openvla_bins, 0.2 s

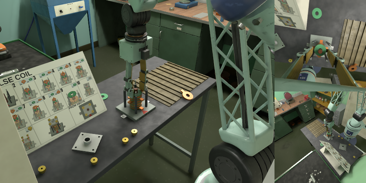R -4 -13 1059, 0 83 56, 69 -41 60, 70. Base. Camera 693, 0 -83 -55

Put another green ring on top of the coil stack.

130 117 121 128 128 128 107 128 128 128
